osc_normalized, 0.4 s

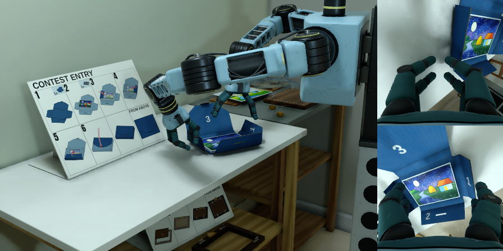R 384 -114 876, 8 7 -99, -86 -49 -10, 112, tips 18 -72 128, 19 72 128, -19 73 128, -19 -72 128. L 472 86 828, -30 -36 -88, -56 -68 47, 15, tips 19 16 131, 19 -16 131, -19 -16 131, -19 16 131. Base. Camera -155 1505 1394, 38 -87 -31, -92 -40 -1

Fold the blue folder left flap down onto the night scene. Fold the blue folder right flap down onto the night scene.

[-0.024, -0.090, -0.040, 0.031, -0.068, 0.394, -1.00, 0.000, 0.000, 0.000, 0.000, 0.000, 0.000, 0.000, 0.000, 0.000, 0.000, 0.000, 0.000, -0.022, -0.027, -0.018, -0.001, 0.001, -0.005, 0.72, 0.000, 0.000, 0.000, 0.000, 0.000, 0.000, 0.000, 0.000, 0.000, 0.000, 0.000, 0.000, 0.000, 0.000, 0.000]
